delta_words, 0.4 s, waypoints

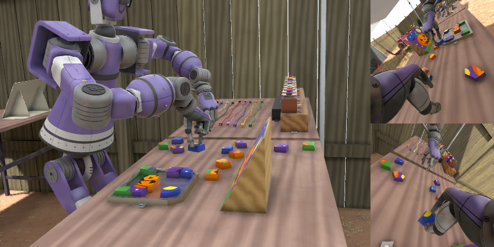R 19 323 1259, 1 100 0, 61 0 79, 16, tips 15 25 124, 15 68 125, 6 45 63, -10 42 56. L 70 330 1541, 0 100 0, -29 0 96, 27, tips 15 -18 124, 16 -76 125, 6 -44 74, -10 -40 66. Base. Camera 1252, -1 20 98, 100 6 0

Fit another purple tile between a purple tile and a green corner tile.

R left 44 near 26 ccw 32 close 15t501510497i501490498m500500500r500500500 L left 3 down 5 near 14 cw 27 open 1t500500500i500500500m500500499r500500500 B500500500
